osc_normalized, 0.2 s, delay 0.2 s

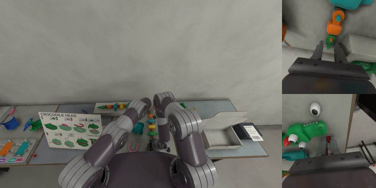R 231 -64 17, 3 39 -92, -100 6 0, 15. L 575 -108 31, 42 1 -91, -3 100 -1, 37. Base. Head -2 49. Camera 20 -4 895, 65 -2 -76, -4 -100 0

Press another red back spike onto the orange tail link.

[-0.001, -0.002, 0.005, 0.002, 0.004, 0.000, 1.00, 0.047, -0.004, -0.065, -0.001, -0.004, -0.002, 0.21, 0.000, 0.000, 0.000, 0.000, 0.000]
